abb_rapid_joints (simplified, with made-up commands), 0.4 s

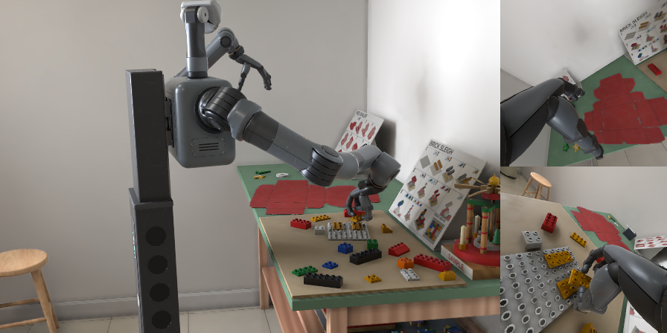R joints 47 38 -54 83 95 -65 -64, 555 -52 45, 0 5 -100, -18 98 5, 15, tips 17 24 107, 26 66 109, 6 44 68, -13 41 61. L joints -28 73 70 126 93 -96 15, 363 486 447, 0 0 -100, -100 0 0, 96, tips 17 13 122, 29 -106 123, 6 -107 125, -18 -107 121. Torso joints 681. Base. Camera -284 -1769 629, 26 94 -21, 96 -27 -3
T_ROB_R: MoveAbsJ [46.8,37.9,-53.5,82.6,94.6,-65.0,-64.0], v10, fine, tool0;
T_ROB_R: g_MoveTo 14.5;
T_ROB_R: Set_thumb [17.2,23.7,107.3];
T_ROB_R: Set_index [25.7,65.6,108.9];
T_ROB_R: Set_middle [5.6,43.9,67.7];
T_ROB_R: Set_ring [-13.3,41.2,60.7];
T_ROB_L: MoveAbsJ [-28.5,72.7,70.2,125.8,93.0,-96.3,15.1], v10, fine, tool0;
T_ROB_L: g_MoveTo 96.0;
T_ROB_L: Set_thumb [16.9,12.7,121.9];
T_ROB_L: Set_index [29.1,-106.0,123.5];
T_ROB_L: Set_middle [5.6,-107.0,124.6];
T_ROB_L: Set_ring [-18.0,-107.0,121.0];
Set_torso [681.0];
Set_base [0.0,0.0,0.0];

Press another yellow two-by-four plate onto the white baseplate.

T_ROB_R: MoveAbsJ [47.0,38.6,-53.8,83.5,99.1,-75.8,-78.8], v100, fine, tool0;
T_ROB_R: g_MoveTo 12.3;
T_ROB_R: Set_thumb [18.0,24.9,107.1];
T_ROB_R: Set_index [25.7,62.5,107.7];
T_ROB_R: Set_middle [5.6,43.9,67.6];
T_ROB_R: Set_ring [-13.2,41.3,60.6];
Set_base [0.1,0.0,0.0];
